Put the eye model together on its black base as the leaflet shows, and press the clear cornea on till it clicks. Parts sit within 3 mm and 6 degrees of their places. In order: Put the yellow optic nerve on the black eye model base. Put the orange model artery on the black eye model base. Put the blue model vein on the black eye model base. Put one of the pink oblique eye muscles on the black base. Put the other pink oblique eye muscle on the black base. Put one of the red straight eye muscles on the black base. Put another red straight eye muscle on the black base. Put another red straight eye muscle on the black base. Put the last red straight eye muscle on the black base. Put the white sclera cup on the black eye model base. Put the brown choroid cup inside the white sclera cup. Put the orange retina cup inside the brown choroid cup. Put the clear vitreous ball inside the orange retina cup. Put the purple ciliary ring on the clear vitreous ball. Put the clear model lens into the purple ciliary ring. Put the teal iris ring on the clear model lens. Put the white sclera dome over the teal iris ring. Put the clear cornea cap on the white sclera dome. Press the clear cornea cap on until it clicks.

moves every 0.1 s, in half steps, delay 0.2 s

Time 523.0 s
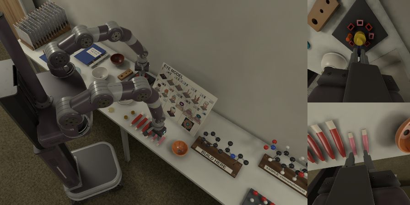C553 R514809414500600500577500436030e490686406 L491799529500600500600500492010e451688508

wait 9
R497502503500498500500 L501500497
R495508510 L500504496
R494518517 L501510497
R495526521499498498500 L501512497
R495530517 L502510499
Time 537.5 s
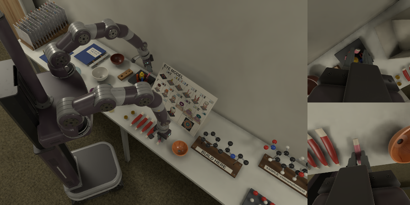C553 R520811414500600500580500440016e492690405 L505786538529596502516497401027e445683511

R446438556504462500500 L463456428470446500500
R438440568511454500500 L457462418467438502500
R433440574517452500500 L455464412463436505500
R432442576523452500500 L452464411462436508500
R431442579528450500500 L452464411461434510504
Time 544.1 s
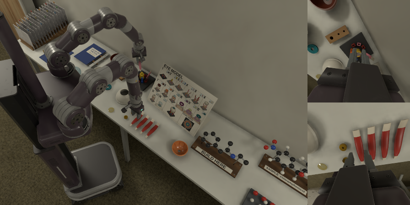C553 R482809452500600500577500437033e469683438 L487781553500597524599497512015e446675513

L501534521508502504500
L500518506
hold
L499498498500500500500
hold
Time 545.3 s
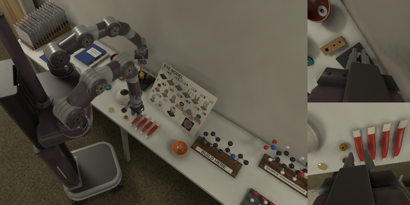C553 R482809452500600500577500437033e469683438 L488789559497596529599500510015e448685515

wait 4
R499504498 L500500489
R501512497 L503502480
R503522497 L505502473
R505530496500498500500 L506502475
R503534497 L501506487
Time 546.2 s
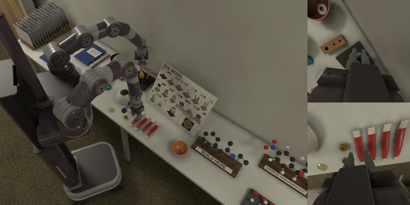C553 R482811452500600500577500437033e470686439 L488790556497596529599500510015e449685513

R501530497 L497512499
R502520499 L497514503
R499510498501500497487 L497510503
L498504501
R497502497500500500500
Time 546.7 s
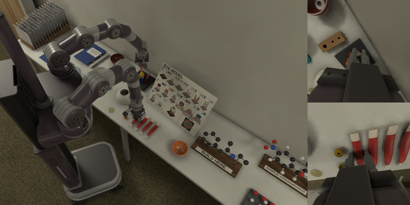C553 R483818452499600500578500437032e471693439 L489793555497596529599500510015e450688513

R499502498500500500492
hold
hold
hold
hold
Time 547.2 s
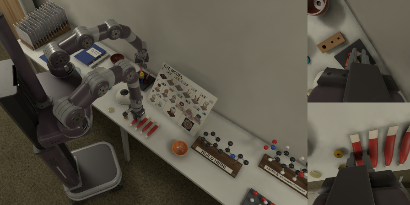C553 R483818452500600500578500438025e471693439 L489794555497596529599500510015e450688513

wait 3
L499502498
L499506498
L499510498
L499508496500500500512
L499504496
hold
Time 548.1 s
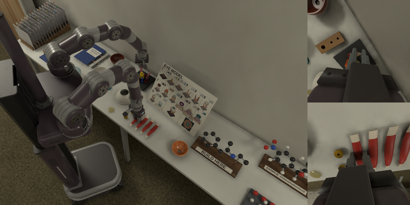C553 R483818452500600500578500438025e471693439 L489796555497596529599500510015e450690513

hold
L499496498
R497496497 L499488498
R497488497 L499478498
R499474498500498500500 L498460494499500498500
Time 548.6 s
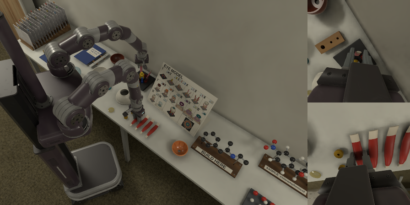C553 R483818452500600500578500438025e471693439 L489795555497596529599500510027e450690513

R498458501500494500500 L495446487497498497500
R498442507501484502500 L492436467493496492500
R500428517501470502500 L488436445485494488504
R500420530505452502500 L485442420476490481500
R499418539514440503500 L483450402468488478507
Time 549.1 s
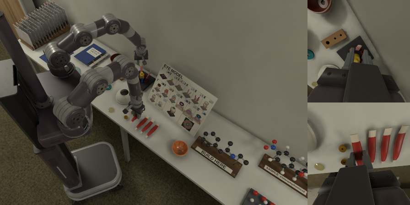C553 R483806454500600500585501447025e469682438 L488782549502597524599495513027e447674511

R498418546523436504500 L481452392465486479500
R498422548532434505500 L480454388461486480510
R499422549540434504500 L481452384458486484500
R499422549546436504500 L481452384455486487500
R498426546546442502500 L479450380452486492500
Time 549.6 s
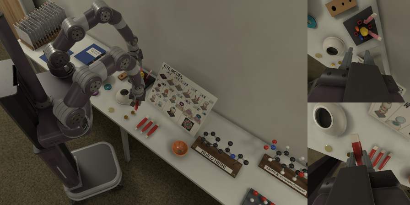C553 R483786465491598520600508503025e465667431 L483770522518598494595484528037e438656505

R497436539540450500500 L478450382451486495503
R498454529531464497500 L480454392454488498500
R500470517520476497500 L481460407460492502500
R498484507510488498500 L485470431469494503500
R498494501504496500500 L490480455478496504500
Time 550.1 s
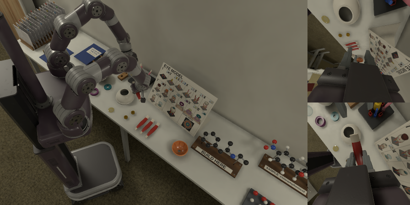C553 R482771475479588544590500543025e465663424 L477758494524589461590494543040e432647500

L493488475
hold
L499498496497500499500
hold
hold
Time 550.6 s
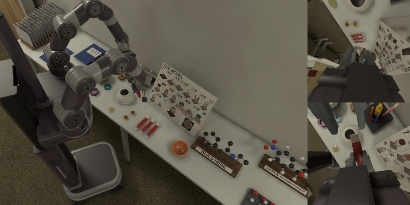C553 R482771475478587545590500544025e465663423 L476756488523585452590500544040e432647499

hold
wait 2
L502502495
L508506493
L513514489502500499500
L514522486
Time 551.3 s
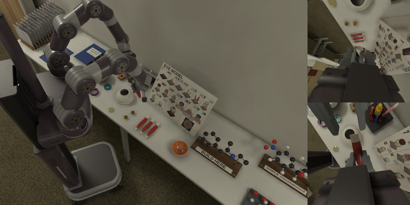C553 R482771475478587545590500544025e465663423 L477756488524584452590500545040e433648499

L513528483
L510530481
L506522483
L502514489499500498476
hold
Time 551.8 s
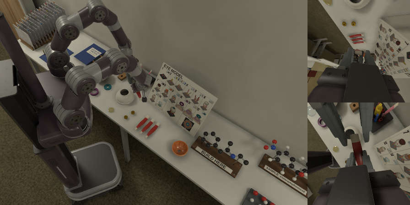C553 R482771475478587545590500544025e465663423 L480763484524585452590500544040e438653498

L499502498
L499500498502500499492
hold
hold
R499498498500500500518
hold
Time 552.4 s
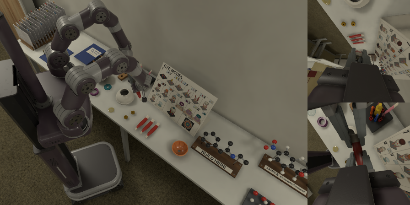C553 R483771475478587545590500544025e465664423 L481764483524585453590499544021e438654498

hold
R497496499
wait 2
R499498496
R502490493 L498502501
R503478486 L497506503
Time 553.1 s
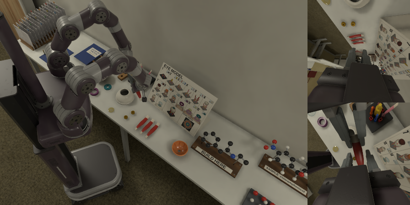C553 R482771475478587545590500544043e465663423 L481765483524585453590499544021e438654498

R508466476498502501500 L494514507502502499500
R511464466494508502497 L496518512503506497500
R515484458484520502500 L501520519507518491500
R516514451475532503500 L507520525515532484500
R514554450465544502500 L516516532523546476500
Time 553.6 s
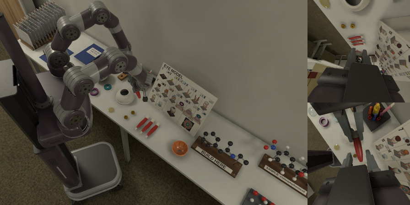C553 R485764470480588543592501540040e464657419 L480768486524585453591497541021e439657500

R511582449458556503495 L524510536526558471500
R509598450457562499500 L526506537529564470500
R509602450458564496500 L526506537529568470500
R507602450464566494500 L526506537530570472500
R507600450470566494500 L526506537531570474500
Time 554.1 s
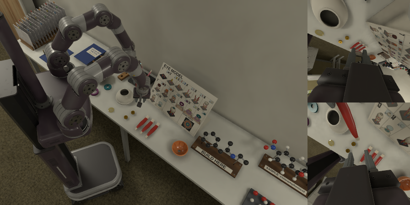C553 R488782457492598518599509494035e469665427 L486772495523589461595471491021e441661502

R506590457482560496500 L526506537530570476500
R504578464490552495497 L528506536528572479500
R503556473495538498500 L528506536529572481500
R500534483499524498500 L526506537527572481500
R499514492 L526506537525574482500
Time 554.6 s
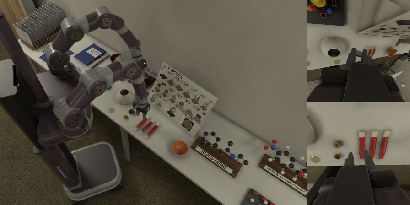C553 R490806446499600500583501444032e474682432 L494774505521593471560464428021e443666503

R499504496 L526504537526576484500
L526504537527576486500
L526506537526574488500
L526508537524574491500
L526508535523572492500
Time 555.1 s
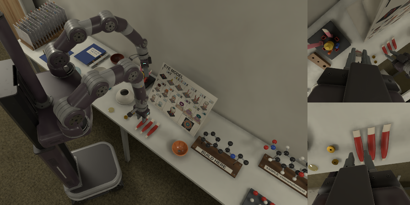C553 R490809445500600500578500438032e475684432 L501776515517596480494481402021e447672504

L522510530519564493500
L517512524515550494500
L509512514510534498500
L505508507506518500500
L501504502
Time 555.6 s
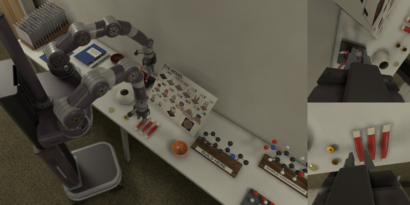C553 R491809445500600500578500438032e475684432 L507779523514598488441498419021e450681506

L499500498501502497500
hold
L497496497500500500500
L497498499
hold
